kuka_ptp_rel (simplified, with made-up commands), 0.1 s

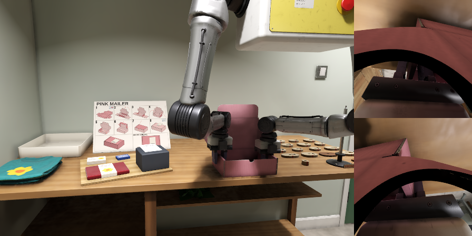R joints -9 9 -36 98 2 -85 35, 262 -85 25, 0 0 -100, 3 -100 0, 9. L joints -13 14 -32 106 5 -88 36, 256 134 48, 0 0 -100, 3 -100 0, 27. Torso joints 553. Base. Camera -626 418 366, 98 -11 -15, -11 -99 1

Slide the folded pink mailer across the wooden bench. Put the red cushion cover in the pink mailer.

R: PTP_REL {A1 2.13, A2 -1.24, A3 0.14, A4 -2.36, A5 0.33, A6 -0.10, A7 -0.39}
R: GRIP(0.0)
L: PTP_REL {A1 1.78, A2 0.17, A3 0.95, A4 -0.45, A5 1.34, A6 -1.12, A7 -0.95}
